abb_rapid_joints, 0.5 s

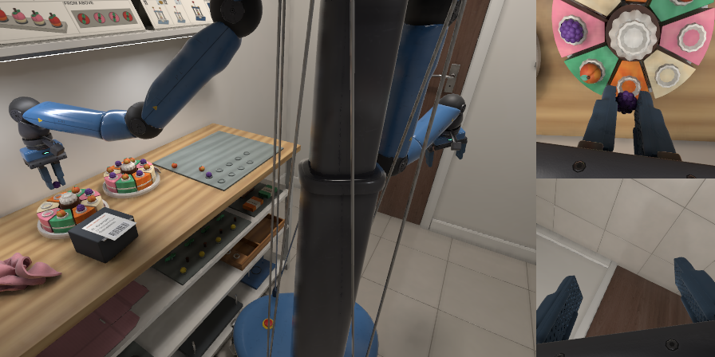R joints 54 -13 126 0 -92 -55, 281 -494 95, 21 -29 -93, 3 96 -29, 94. L joints 84 39 61 0 -100 -37, 141 788 111, 0 0 -100, -73 68 0, 21. Torso joints 711. Base. Camera -699 181 603, 86 -4 -51, -4 -100 0
T_ROB_R: MoveAbsJ [54.5,-12.7,125.6,0.4,-91.8,-54.6], vmax, fine, tool0;
T_ROB_R: g_MoveTo 94.0;
T_ROB_L: MoveAbsJ [84.0,38.7,61.4,0.2,-99.9,-36.8], vmax, fine, tool0;
T_ROB_L: g_MoveTo 21.3;
Set_torso [711.4];
Set_base [0.0,0.0,0.0];

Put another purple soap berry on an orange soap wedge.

T_ROB_R: MoveAbsJ [54.4,-12.8,125.7,0.3,-91.8,-54.5], vmax, fine, tool0;
T_ROB_L: MoveAbsJ [84.1,40.3,56.7,0.1,-97.2,-37.0], vmax, fine, tool0;
T_ROB_L: g_MoveTo 16.3;
Set_base [0.1,-0.1,0.0];
